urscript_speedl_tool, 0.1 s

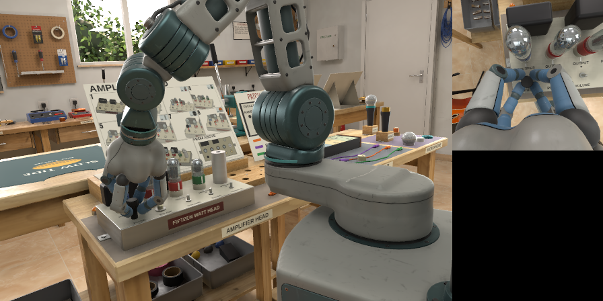R -199 228 610, -27 89 37, 92 36 -18, 20, tips 0 -19 157, 18 0 157, 0 20 157, -20 0 156. Base. Camera 306, -1 22 98, 100 7 0

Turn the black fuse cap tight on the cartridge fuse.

speedl(in_tool([0.000, 0.000, 0.000, -0.02, 0.00, 1.90]), a=5)
rq_move(247)
set_thumb([0.000, 0.000, 0.000])
set_index([0.000, 0.000, 0.000])
set_middle([0.000, 0.000, 0.000])
set_ring([0.000, 0.000, 0.000])
set_base([0.000, 0.000, 0.00])
